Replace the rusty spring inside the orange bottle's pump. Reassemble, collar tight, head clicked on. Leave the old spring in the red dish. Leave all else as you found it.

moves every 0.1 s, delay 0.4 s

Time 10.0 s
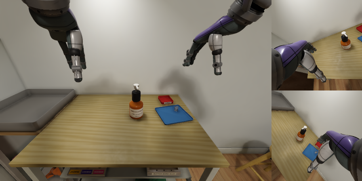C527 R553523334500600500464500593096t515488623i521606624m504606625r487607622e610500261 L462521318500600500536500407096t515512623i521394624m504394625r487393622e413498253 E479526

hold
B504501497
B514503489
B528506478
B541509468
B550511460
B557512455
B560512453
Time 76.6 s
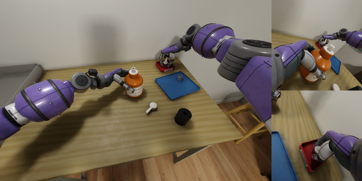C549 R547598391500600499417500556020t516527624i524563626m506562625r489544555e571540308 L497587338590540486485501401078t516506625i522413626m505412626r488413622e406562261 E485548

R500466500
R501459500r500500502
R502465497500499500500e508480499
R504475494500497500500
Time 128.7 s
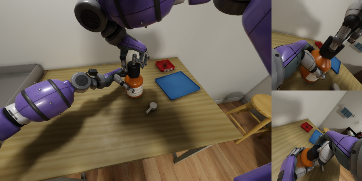C549 R498562337500600500590499543058t509509624i525581625m506583626r490541560e545497305 L497587338590540486484501401078t516506625i521413626m504412626r487413622e406563261 E485548

R503478497500482500500e519486491
R507484493500482500500
R512492487500482500500 Lt501473503r501505500
R516498482500482500500
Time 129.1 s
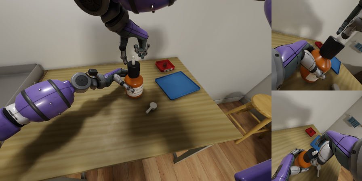C549 R498551338500600501576500565057t514511624i524583625m507583626r490540565e551492302 L497587338590540486484501401078t516506625i521413626m504412626r487413622e406563261 E485548

R518500480500482500500
R519501479499481500500e538509494
R518503480499481500500e539515495
R516507483499481500500e535522497
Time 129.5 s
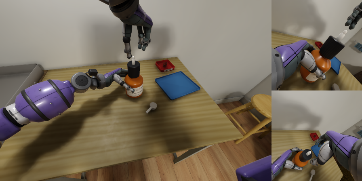C549 R502546333500600501556499583057t514511624i524583625m507583626r490540566e563489298 L497587338590540486484501401078t516506625i521413626m504412626r488413622e406563261 E485548

R512513486499480500500e531527499
R509518490500481500500
R507524493500481500500
R506527494499481500500
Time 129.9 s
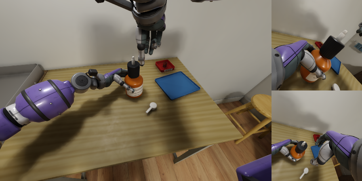C549 R510546324500600500529500596057t514511624i524583625m507583626r490540566e579495296 L497587338590540486484501401078t516506625i521413626m504412626r488413622e406563261 E485548

R506527495499481500500
R506528495500481500500
R505528494500481500500
R505528494500481500500e520518488
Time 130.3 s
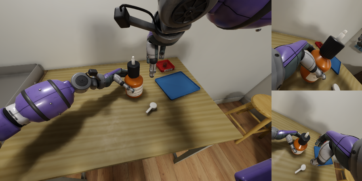C549 R513555320500600500500500600057t514511624i524583625m507583626r490540566e590505294 L497587338590540486484501401078t516506625i521413626m504412626r488413622e406563261 E485548

R506528495499481501500
R506527495499481501500
R506527495500481500500
R505528494500481500500
